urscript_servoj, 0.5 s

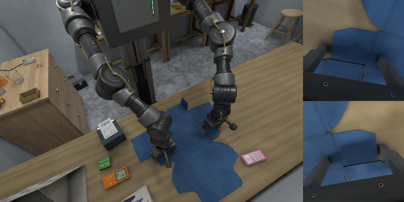R joints 68 1 -115 36 -55 8 132, 599 -141 15, 0 5 -100, 1 -100 -5, 100. L joints 69 3 -119 40 -53 9 136, 596 149 14, 0 -4 -100, 1 -100 4, 101. Torso joints 870. Base. Camera 849 -246 762, -62 20 -76, 43 89 -11
servoj([1.1903, 0.0253, -2.0143, 0.6351, -0.9674, 0.1423, 2.2973]) # right
rq_move(24) # right
servoj([1.2115, 0.0514, -2.0726, 0.7036, -0.9325, 0.1608, 2.3748]) # left
rq_move(22) # left
set_torso([0.870])
set_base([0.000, 0.000, 0.0000])

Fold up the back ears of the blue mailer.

servoj([1.1963, 0.0197, -1.9961, 0.6524, -0.9792, 0.1238, 2.3170]) # right
rq_move(46) # right
servoj([1.2161, 0.0390, -2.0640, 0.7064, -0.9392, 0.1560, 2.3762]) # left
rq_move(47) # left
set_base([0.000, 0.000, -0.0003])
